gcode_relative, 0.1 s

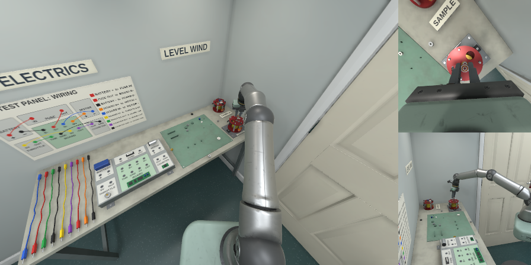R 782 -97 133, 21 -1 -98, -5 -100 0, 18. Head 2 45. Camera 13 153 719, 70 3 -71, 4 -100 0

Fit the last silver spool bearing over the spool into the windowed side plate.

G91 G1 X0.0 Y-0.1 Z-1.2 A0.0 B0.0 C0.0 S0.3
